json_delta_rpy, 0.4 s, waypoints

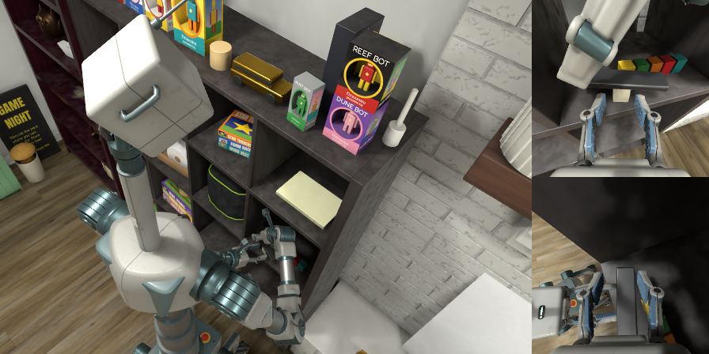R 454 -95 867, 27 52 -81, 88 -48 -1, 54. L 413 -119 802, 81 -45 -38, -48 -88 1, 48. Base. Camera -313 -412 2209, 59 26 -76, 51 -86 10

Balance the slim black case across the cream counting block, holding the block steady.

{"right": {"position": {"x": -50.4, "y": 2.2, "z": 0.7}, "rotation": {"roll": -0.4, "pitch": 0.1, "yaw": 0.0}, "grip": 0.67}, "left": {"position": {"x": -51.1, "y": 44.2, "z": 7.0}, "rotation": {"roll": 0.0, "pitch": -0.4, "yaw": 0.0}, "grip": 0.62}}
